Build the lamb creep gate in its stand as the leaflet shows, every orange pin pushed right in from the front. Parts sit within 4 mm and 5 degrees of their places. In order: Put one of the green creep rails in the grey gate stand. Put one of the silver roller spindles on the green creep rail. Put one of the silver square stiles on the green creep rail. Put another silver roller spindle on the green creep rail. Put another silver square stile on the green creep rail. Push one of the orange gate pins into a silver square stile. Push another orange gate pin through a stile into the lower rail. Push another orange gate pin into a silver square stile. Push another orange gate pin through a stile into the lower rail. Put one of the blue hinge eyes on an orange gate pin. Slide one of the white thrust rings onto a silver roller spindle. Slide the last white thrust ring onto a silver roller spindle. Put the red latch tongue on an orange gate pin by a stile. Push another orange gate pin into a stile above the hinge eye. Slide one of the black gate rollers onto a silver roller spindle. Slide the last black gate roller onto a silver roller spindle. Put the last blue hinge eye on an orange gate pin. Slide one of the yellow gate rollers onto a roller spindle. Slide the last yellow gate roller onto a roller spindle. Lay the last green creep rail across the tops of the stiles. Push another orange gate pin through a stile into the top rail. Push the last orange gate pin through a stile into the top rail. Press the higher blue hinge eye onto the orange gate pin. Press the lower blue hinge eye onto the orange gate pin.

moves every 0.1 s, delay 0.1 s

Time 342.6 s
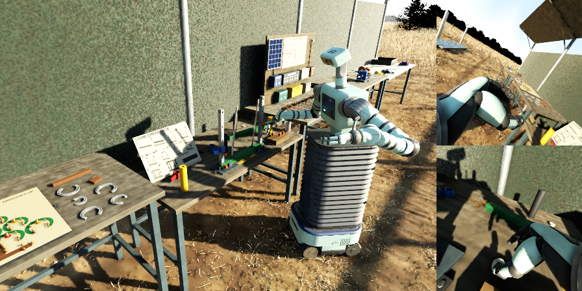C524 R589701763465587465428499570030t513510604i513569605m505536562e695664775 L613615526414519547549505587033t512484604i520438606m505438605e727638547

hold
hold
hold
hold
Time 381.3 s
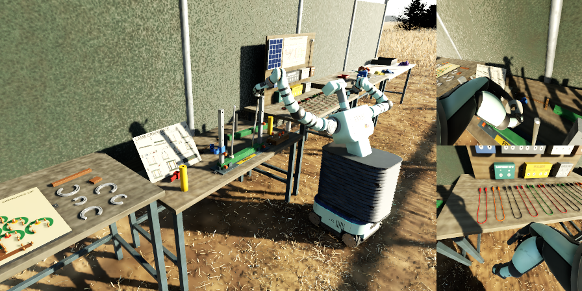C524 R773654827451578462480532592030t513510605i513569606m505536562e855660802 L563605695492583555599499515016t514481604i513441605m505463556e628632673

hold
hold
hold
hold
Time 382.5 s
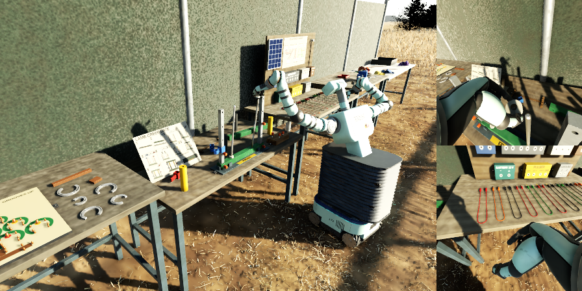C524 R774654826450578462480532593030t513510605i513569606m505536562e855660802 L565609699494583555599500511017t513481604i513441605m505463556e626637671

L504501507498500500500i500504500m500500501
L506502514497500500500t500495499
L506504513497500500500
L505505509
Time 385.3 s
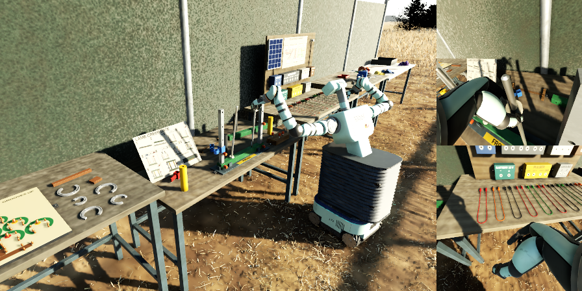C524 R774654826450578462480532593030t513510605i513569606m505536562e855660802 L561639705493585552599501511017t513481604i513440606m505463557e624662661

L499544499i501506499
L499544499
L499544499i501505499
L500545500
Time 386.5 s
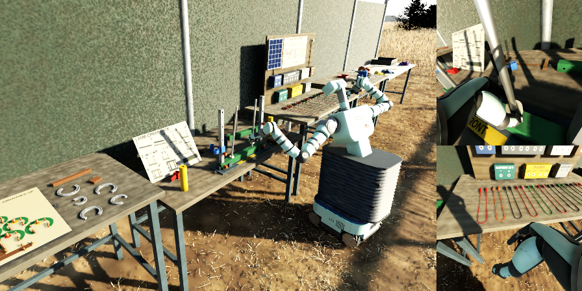C524 R774654826450578462480532593030t513510605i513569606m505536562e855660802 L559700705493585552599501511017t513481604i513441605m505463557e639707659

L500512500
L501504500
L501500499
hold
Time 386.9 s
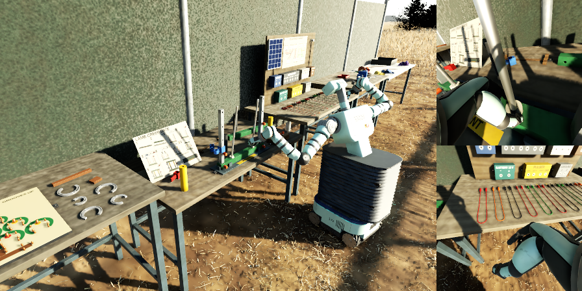C524 R774654826450578462480532593030t513510605i513569606m505536562e855660802 L559703705493585552599501511017t514481604i513441605m505463557e641709659

hold
hold
hold
Lt499497499
Lt500499500i500501500
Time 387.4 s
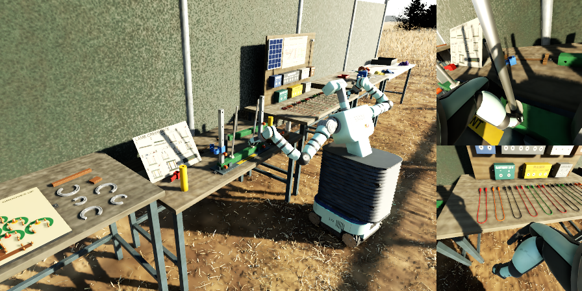C524 R774654826450578462480532593030t513510605i513569606m505536562e855660802 L559703705493585552599501511017t514481604i513441605m505463557e641709659

Lt500501500i500499500
Lt500501500i500498500
Lt500502500i500498500
Lt500503500i500497500
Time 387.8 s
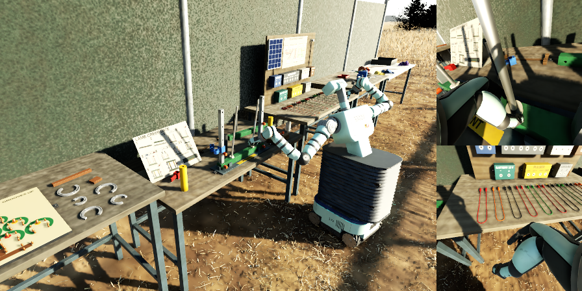C524 R774654826450578462480532593030t513510605i513569606m505536562e855660802 L559703705493585552599501511019t514482604i513439605m505463557e641709659

Lt500506500i500494500m500500501
Lt499509500i500491500m500501503
Lt498509500i500491500m500501504
Lt498507500i500495500
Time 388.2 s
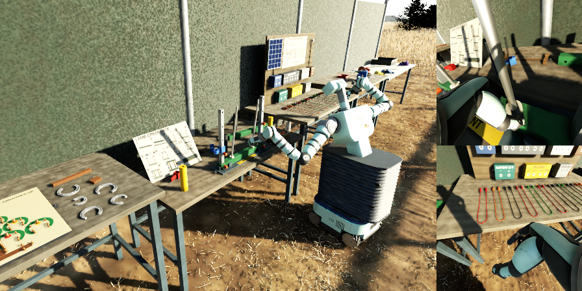C524 R774654826450578462480532593030t513510605i513569606m505536562e855660802 L559703705493585552599501511028t514488604i513432605m505463559e641709659

L501498498i500500499m500500502
L502491488500500501500t500499500i500502500
L504484477t500497500m500500501
L505482472
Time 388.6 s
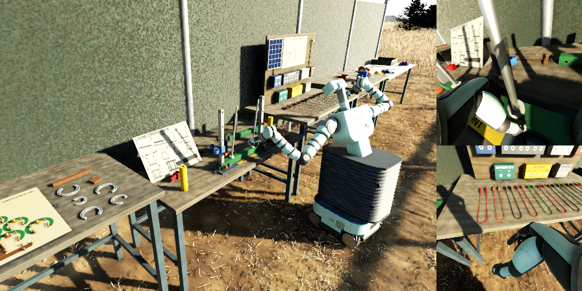C524 R774654826450578462480532593030t513510605i513569606m505536562e855660802 L559701702493585552599502511033t513493604i513431605m505464562e641708657

L505483473
L503489484
hold
hold
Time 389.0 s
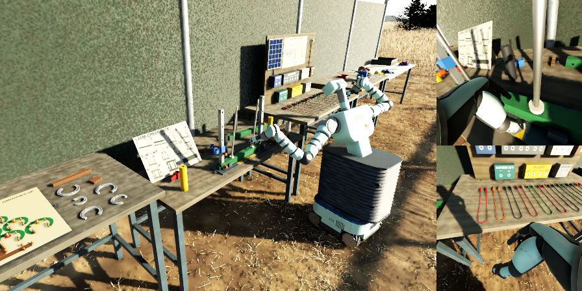C524 R774654826450578462480532593030t513510605i513569606m505536562e855660802 L561696693493585552599502511031t513491604i513431605m505464562e642705653

L501498500
hold
Lt500502501i501497501m500500504
Lt500508501i503490501m499495519
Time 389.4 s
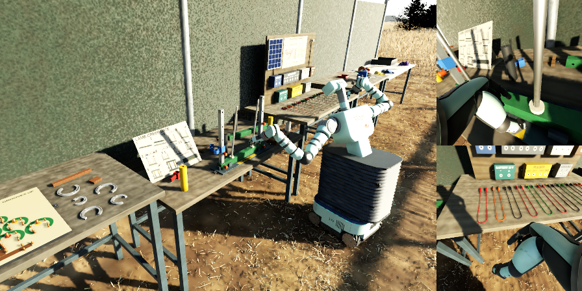C524 R774654826450578462480532593030t513510605i513569606m505536562e855660802 L561696693493585552599502511031t513491604i513431605m505464562e642705653

Lt500515500i505484500m499476537
Lt500517498i505485498m500456536
Li505490498m501454522
Li503496499m501470506
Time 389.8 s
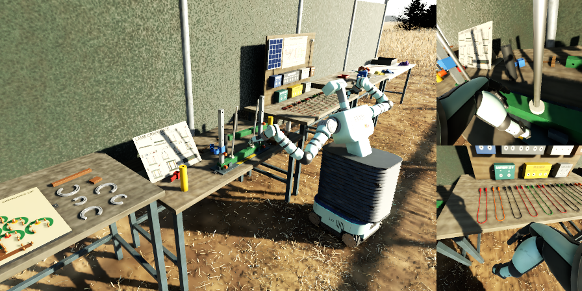C524 R774654826450578462480532593030t513510605i513569606m505536562e855660802 L561696693493585552599502511070t513507604i518414605m504433603e642705653

Lm501485500
hold
Lt500496501i500501500m500501500
L502500499499501502500t500489501i500507501m500509500
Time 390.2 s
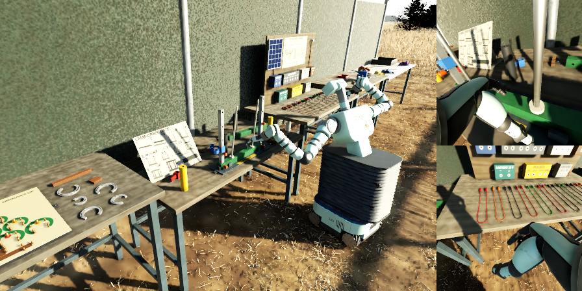C524 R774654826450578462480532593030t513510605i513569606m505536562e855660802 L561696693493585552599502511081t513510603i520411604m505411605e642705653

L504501498498502506500t500485501i500512501m500512500e505512505
L507502498497504510500t500488500i500513500m500512500e510519508
L510503498496506513500t500499500i500501500m500501500e514523508
L511503498495507515500t500499500i500499500m500501500
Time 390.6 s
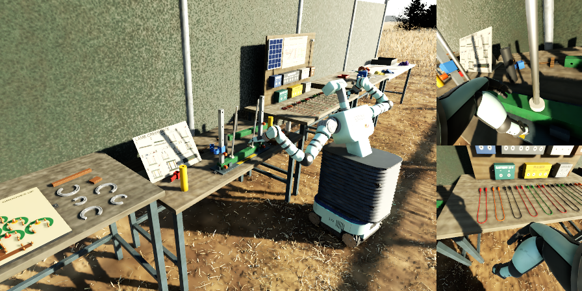C524 R774654826450578462480532593030t513510605i513569606m505536562e855660802 L562697692485586549599513506058t513495605i520424605m505424605e647712656

L510503497495507516500t500498500i500504500m500504500
L510502497494507516500t500493500i500504500m500503500
L511501497493507515500t500490500i500504500m500504500
L511500497493508515500t500499500m500502500
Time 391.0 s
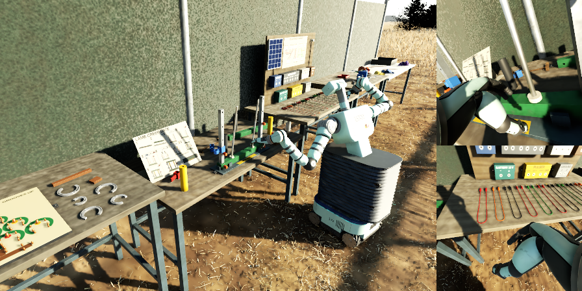C524 R774654826450578462480532593030t513510605i513569606m505536562e855660802 L566699691469584544593537493054t513492605i520426606m505426605e655721659

L511499496493508514500t500503500i500502500e515514509
L511498496493508514500
L511498496492508514500
L511498495491508513500
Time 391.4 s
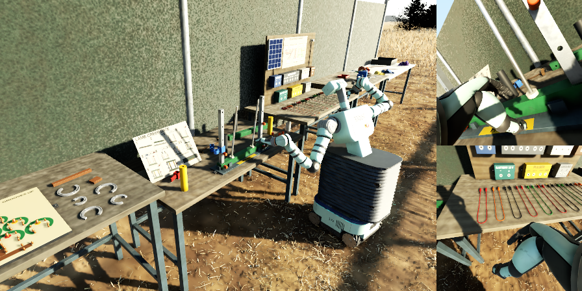C524 R774654826450578462480532593030t513510605i513569606m505536562e855660802 L571699689455580539580555478053t513493605i520428606m505428605e662726661

L511496496491508513500
L511496496491508513500e510506502
L511496495490509513500e508504501
L511495495490509512500e508502498
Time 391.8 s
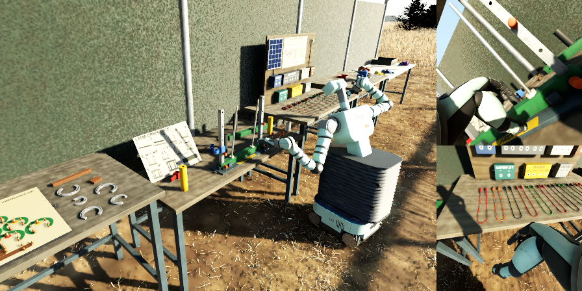C524 R774654826450578462480532593030t513510605i513569606m505536562e855660802 L575698687444575535564566460053t513493605i520428606m505428605e667729661

L511494495490509511500e507500496
L511495495489509511500
L511495494489509511500
L512495494489510510500
